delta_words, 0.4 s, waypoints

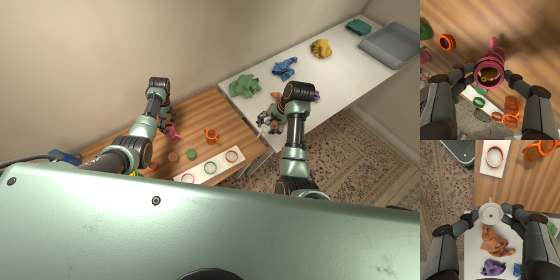R 254 641 359, -13 99 1, -68 -10 73, 37, tips 0 -27 145, 12 27 147, -12 27 146. L -215 735 418, -4 96 -27, 40 26 88, 47, tips 0 32 145, 12 -32 146, -12 -33 146. Base. Camera 874, 0 91 42, 100 0 0

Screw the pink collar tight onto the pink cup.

R right 0 close 15t500513497i500490498m500490497 L right 1 down 5 near 2 close 14t500479494i500518496m500518496 B500500500
